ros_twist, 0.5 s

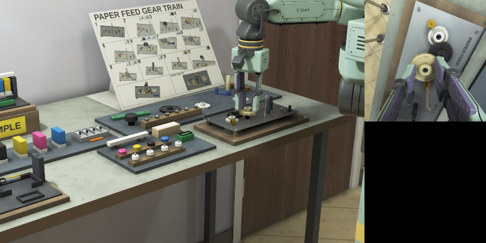R 547 42 73, -1 0 -100, 95 32 0, 30. Base. Camera -505 1156 570, 72 -61 -34, -64 -77 1

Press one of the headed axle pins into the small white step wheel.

twist: {linear: {x: 0.124, y: 0.037, z: 0.034}, angular: {x: 0.00, y: 0.00, z: 0.00}}
gripper: {position: 0.022}
cmd_vel: {linear: {x: 0.000, y: 0.000}, angular: {z: 0.000}}
